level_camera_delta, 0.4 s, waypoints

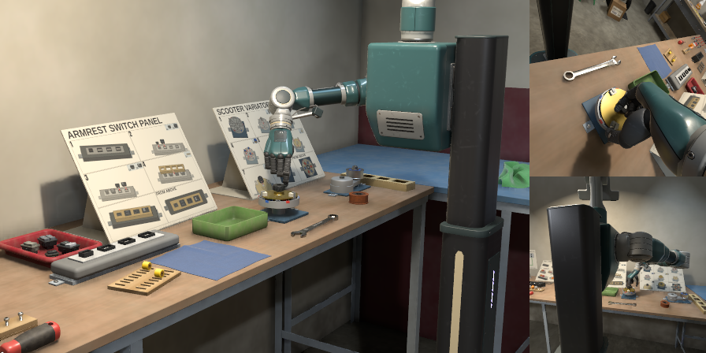R 60 422 1955, 3 99 12, -9 12 -99, 22, tips 15 19 124, 17 68 124, 7 44 74, -10 40 66, -21 39 59. Base. Camera 515, 0 21 98, 100 0 0

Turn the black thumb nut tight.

R481502469493482500505t500501500i499511501m499500500r500500500l500500500 B500500500
